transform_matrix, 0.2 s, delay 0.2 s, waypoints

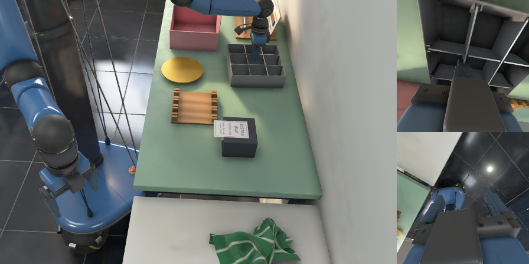R 562 -343 209, 0 0 -100, 0 -100 0, 94. L 374 617 51, 0 0 -100, 72 -69 0, 2. Base. Camera 1092 -522 980, -45 51 -73, 72 70 5
right matrix: 1.000 0.000 -0.001 0.562 0.000 -1.000 0.000 -0.343 -0.001 0.000 -1.000 0.209; gripper: 0.094
left matrix: 0.693 0.721 -0.004 0.374 0.721 -0.693 -0.003 0.617 -0.005 -0.001 -1.000 0.051; gripper: 0.002
base: 0.000 0.000 0.000

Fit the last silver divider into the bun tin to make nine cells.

right matrix: 1.000 0.000 0.000 0.562 0.000 -1.000 0.000 -0.343 0.000 0.000 -1.000 0.209
left matrix: 0.693 0.721 -0.004 0.374 0.721 -0.693 -0.002 0.617 -0.004 -0.001 -1.000 0.050; gripper: 0.017
base: 0.001 -0.001 0.000
